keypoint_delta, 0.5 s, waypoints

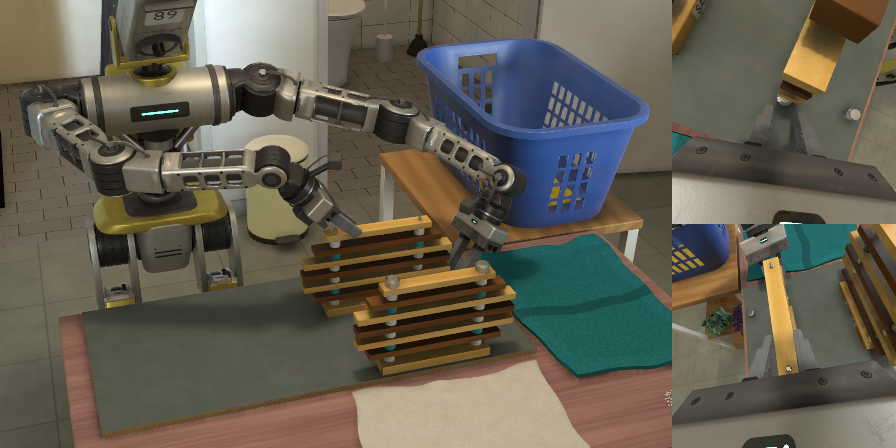R 35 916 1634, 69 70 21, 29 0 -96, 27. L 249 1055 1705, -46 85 -26, -49 0 87, 31. Base. Camera 1112, 0 49 87, 100 -1 0

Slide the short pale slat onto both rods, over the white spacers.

R500503500496500513504500488 L500500500 B500500500
